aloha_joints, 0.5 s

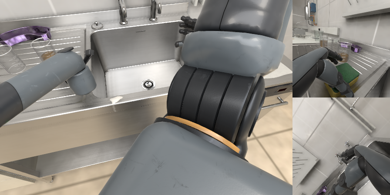R joints 163 73 86 128 -72 -108 -72, 230 -508 192, 96 29 2, 29 -95 7, 96, tips 17 -13 122, 29 106 124, 6 107 125, -18 107 121. L joints 93 -4 -85 59 -159 64 -37, 603 -309 32, 48 -59 -65, -87 -42 -27, 91, tips 17 7 123, 28 -100 125, 6 -101 125, -17 -101 121. Torso joints 599. Camera 88 -63 451, 32 -51 -80, -85 -52 0
[1.624, -0.063, -1.483, 1.030, -2.772, 1.113, -0.643, 0.95, 0.017, 0.007, 0.123, 0.028, -0.100, 0.125, 0.006, -0.101, 0.125, -0.017, -0.101, 0.121, 2.839, 1.269, 1.503, 2.231, -1.259, -1.883, -1.264, 1.00, 0.017, -0.013, 0.122, 0.029, 0.106, 0.124, 0.006, 0.107, 0.125, -0.018, 0.107, 0.121, 0.599]

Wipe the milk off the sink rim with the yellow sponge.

[1.631, -0.060, -1.483, 1.036, -2.769, 1.117, -0.650, 1.00, 0.013, 0.012, 0.121, 0.029, -0.101, 0.125, 0.006, -0.101, 0.125, -0.018, -0.100, 0.121, 2.839, 1.268, 1.503, 2.231, -1.259, -1.883, -1.264, 1.00, 0.017, -0.013, 0.122, 0.029, 0.106, 0.124, 0.006, 0.107, 0.125, -0.018, 0.107, 0.121, 0.599]
